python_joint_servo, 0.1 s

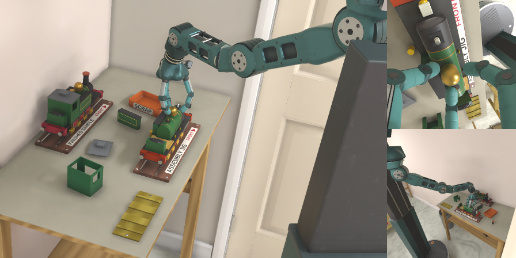R joints -34 50 38 -7 -65 -164, 533 310 132, -26 -9 -96, -91 -32 28, 38, tips 0 -27 152, 24 14 153, -24 14 152. Torso joints 833. Base. Camera -989 557 1013, 83 -18 -52, -13 -98 12
arm.servo_j([-0.601, 0.874, 0.671, -0.114, -1.141, -2.856])
arm.gripper.move(0.038)
arm.move_thumb(0.000, -0.027, 0.152)
arm.move_index(0.024, 0.014, 0.153)
arm.move_middle(-0.024, 0.014, 0.152)
torso.move(0.833)
base.move(0.000, 0.000, 0.000)

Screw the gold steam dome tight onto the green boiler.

arm.servo_j([-0.602, 0.868, 0.683, -0.118, -1.148, -2.847])
arm.gripper.move(0.033)
arm.move_thumb(0.000, -0.023, 0.152)
arm.move_index(0.020, 0.012, 0.153)
arm.move_middle(-0.021, 0.012, 0.152)
